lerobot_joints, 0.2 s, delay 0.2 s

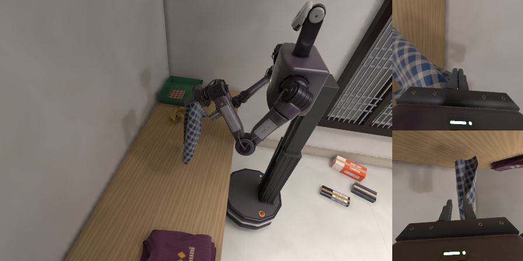R joints -11 42 -40 106 2 9 23, 436 -54 244, 69 69 -20, -71 70 -1, 26. L joints 30 16 -18 119 -84 -82 17, 567 118 475, 82 -2 -58, 58 0 82, 2. Torso joints 939. Base. Camera 357 987 1145, 12 -70 -70, -98 -20 2
{"right_j1.pos": -11.2, "right_j2.pos": 42.1, "right_j3.pos": -39.7, "right_j4.pos": 106.0, "right_j5.pos": 1.8, "right_j6.pos": 8.9, "right_j7.pos": 22.8, "right_grip.pos": 24, "left_j1.pos": 29.5, "left_j2.pos": 16.4, "left_j3.pos": -17.7, "left_j4.pos": 118.9, "left_j5.pos": -83.5, "left_j6.pos": -82.4, "left_j7.pos": 16.8, "left_grip.pos": 2, "t1.pos": 938.6, "forward.pos": 0.0, "left.pos": 0.0, "turn_left.pos": 0.0}

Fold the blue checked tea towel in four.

{"right_j1.pos": -11.5, "right_j2.pos": 41.2, "right_j3.pos": -40.0, "right_j4.pos": 106.1, "right_j5.pos": 2.4, "right_j6.pos": 7.8, "right_j7.pos": 22.6, "right_grip.pos": 24, "left_j1.pos": 28.7, "left_j2.pos": 14.6, "left_j3.pos": -16.8, "left_j4.pos": 119.0, "left_j5.pos": -82.8, "left_j6.pos": -84.7, "left_j7.pos": 14.0, "left_grip.pos": 0, "t1.pos": 938.9, "forward.pos": 0.1, "left.pos": -0.1, "turn_left.pos": 0.0}
